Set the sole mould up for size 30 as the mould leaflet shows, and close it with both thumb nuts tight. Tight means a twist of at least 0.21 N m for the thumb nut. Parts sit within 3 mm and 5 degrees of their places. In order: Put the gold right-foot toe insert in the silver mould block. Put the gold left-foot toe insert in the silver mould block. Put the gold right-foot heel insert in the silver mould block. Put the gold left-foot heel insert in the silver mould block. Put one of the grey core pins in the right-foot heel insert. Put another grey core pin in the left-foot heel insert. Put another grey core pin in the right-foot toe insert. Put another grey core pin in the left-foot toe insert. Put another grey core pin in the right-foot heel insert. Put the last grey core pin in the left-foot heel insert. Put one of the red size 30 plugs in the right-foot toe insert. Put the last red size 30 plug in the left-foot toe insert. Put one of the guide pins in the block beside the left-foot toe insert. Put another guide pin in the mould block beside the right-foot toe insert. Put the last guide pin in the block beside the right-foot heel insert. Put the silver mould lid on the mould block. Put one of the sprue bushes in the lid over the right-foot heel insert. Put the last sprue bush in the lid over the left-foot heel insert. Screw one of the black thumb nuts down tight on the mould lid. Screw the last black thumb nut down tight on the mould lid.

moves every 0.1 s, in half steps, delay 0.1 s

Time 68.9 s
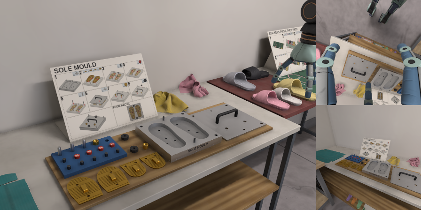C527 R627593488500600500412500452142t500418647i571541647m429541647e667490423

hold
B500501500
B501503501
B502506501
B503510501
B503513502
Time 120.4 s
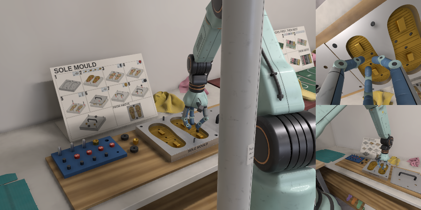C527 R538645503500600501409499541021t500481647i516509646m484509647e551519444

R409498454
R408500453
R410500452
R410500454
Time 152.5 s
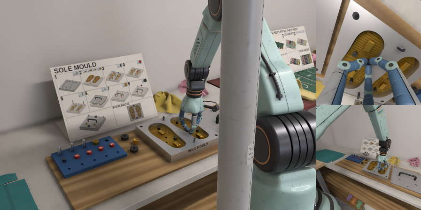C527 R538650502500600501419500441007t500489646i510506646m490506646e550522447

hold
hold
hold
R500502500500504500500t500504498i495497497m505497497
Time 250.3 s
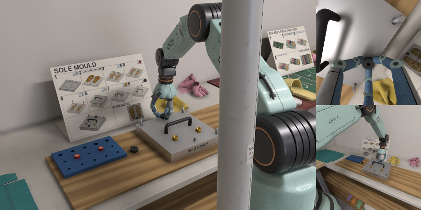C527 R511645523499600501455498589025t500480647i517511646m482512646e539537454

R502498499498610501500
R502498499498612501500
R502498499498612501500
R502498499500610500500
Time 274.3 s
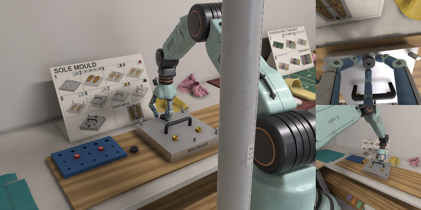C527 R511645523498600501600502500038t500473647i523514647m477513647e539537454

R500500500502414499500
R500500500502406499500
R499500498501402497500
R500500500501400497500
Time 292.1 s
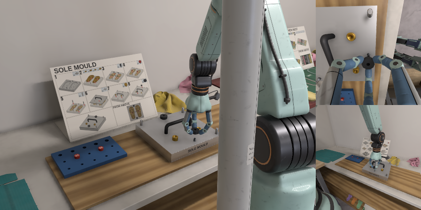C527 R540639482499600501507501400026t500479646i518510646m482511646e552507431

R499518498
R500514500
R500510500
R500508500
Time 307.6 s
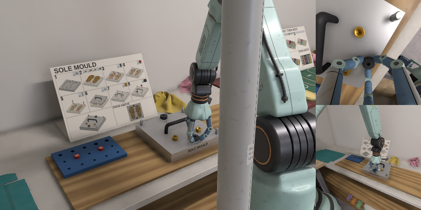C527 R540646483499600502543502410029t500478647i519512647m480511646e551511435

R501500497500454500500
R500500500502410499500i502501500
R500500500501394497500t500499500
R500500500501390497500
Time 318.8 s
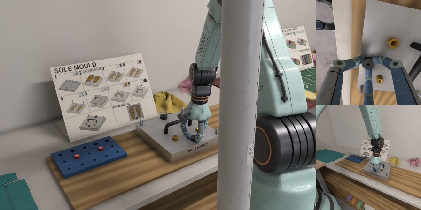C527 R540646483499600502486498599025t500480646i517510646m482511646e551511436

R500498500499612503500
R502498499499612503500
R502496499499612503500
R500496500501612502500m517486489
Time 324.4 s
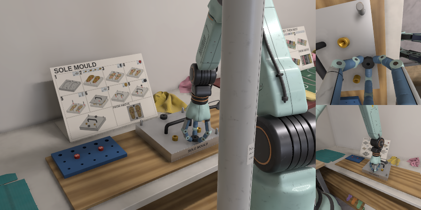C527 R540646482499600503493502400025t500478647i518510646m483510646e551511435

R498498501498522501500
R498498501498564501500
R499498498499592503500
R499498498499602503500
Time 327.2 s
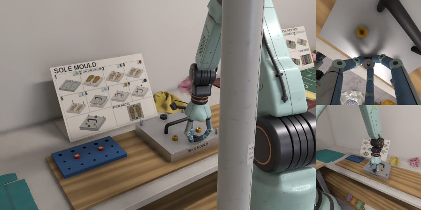C527 R540646482499600502568499573025t500480646i519508646m485515646e551511436

R499496498500536500500
R499498498499552503500t501514494i475499488m513475487
R499498498499558503500t501513494i474500488m513474487
R500498500500558500500t501513494i474502489
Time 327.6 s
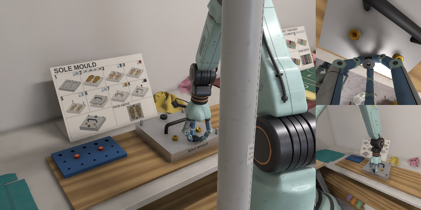C527 R540646482498600502585501552025t500481646i520507646m483512646e551511436

R500498500500556500500t501512494i473503488m516481488
R500498500501558502500t501513494m517482488
R503498501499560503500t501512494
R502498499498558501500t501512494
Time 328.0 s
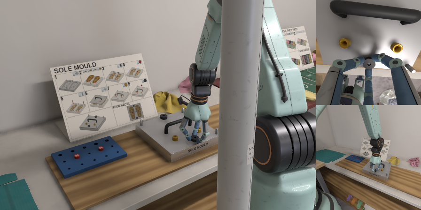C527 R539646482498600503599501514025t500481646i521505646m482512646e551511435

R502498499498558501500t502512495m516477487
R499498498500546500500t502513494m517477486
R501500497500524500500t502513494m519483487
Rt502512494m520485487
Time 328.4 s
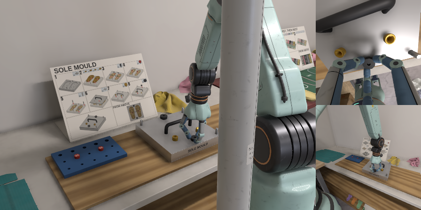C527 R540646483499600502598502479025t500481646i519509646m480507646e551511435

R501500497500504500500t502512494
Rt502512494m520485487
Rt502512494m520485487
Rt502512495m520486488
R502498499500494500500t501506498i487498495m510492495
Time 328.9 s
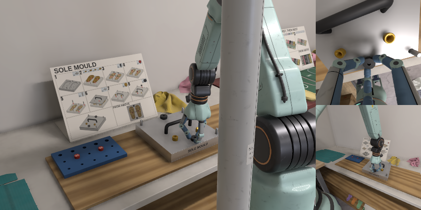C527 R540646483499600502598502478025t500481645i520509646m481508646e551511435

R502498499500480500500t500499500i499500500m500499500
Rt500498500i502501500m498501500
R502498499500510500500t500496500i503502500m497502500
R502494499500522500500t500495500i504504500m496504500
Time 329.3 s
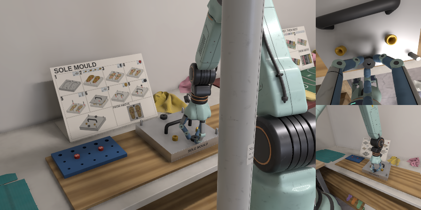C527 R540646482499600502599502487028t500479646i521509647m480508646e551511435

R500488500500514500500t500494500i503505500m496504500
R500480500i502503500m498504500
R498472501
R500458500t500489501i508505500m491506501
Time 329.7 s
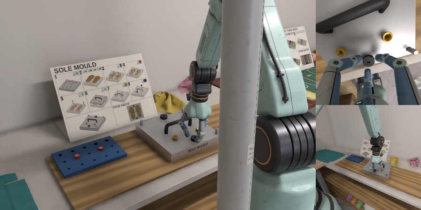C527 R540643482499600502597502477039t500473646i525514647m476512646e551509434

R500444500
R506430493t500489500i509506500m490506500
R514418481t500492500i507505500m492505500
R524420464
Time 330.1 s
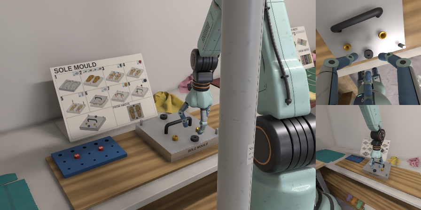C527 R540632482499600503597502477058t500462647i532518647m468518647e554503425

R538434447m497502500
R539456444
R530474454i501500500
R519488472
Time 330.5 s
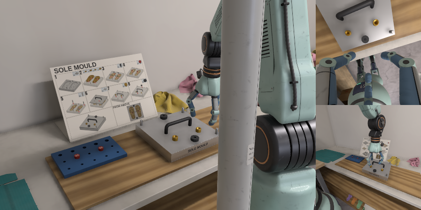C527 R547617472498600503597502477069t500457647i536521647m463521647e559494409

R509496490
hold
R500500500
hold
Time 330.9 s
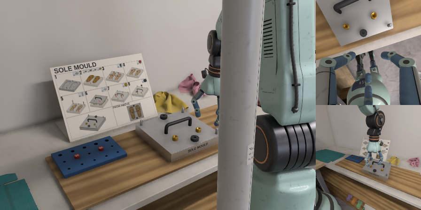C527 R550616468499600503597502477070t500457647i537521647m463521647e560493405

hold
hold
hold
hold
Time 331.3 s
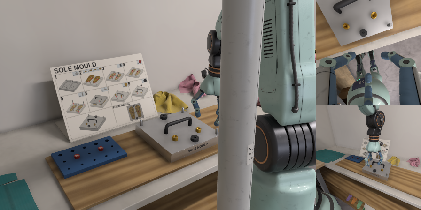C527 R550616468499600502597502477070t500457647i537521647m463521647e560493405

hold
hold
hold
hold
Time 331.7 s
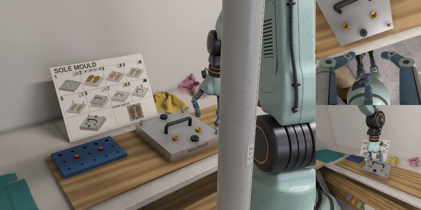C527 R550616468499600502597502477070t500457647i537521647m463521647e560493405

done
